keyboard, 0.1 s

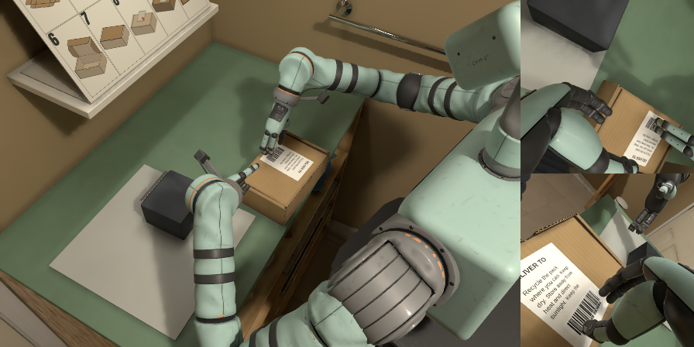R 61 775 722, 0 100 0, -57 0 -82, 33, tips 13 17 105, 17 62 105, 3 64 107. L -5 714 574, 59 19 78, 35 -93 -4, 57, tips 12 -4 105, 18 -74 105, 3 -74 105. Base. Camera 1695, 2 77 63, 100 -3 0

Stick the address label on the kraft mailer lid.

R> d12 r10 w10 z24 thumb -1 -6 0 index 0 6 0 middle 0 5 0
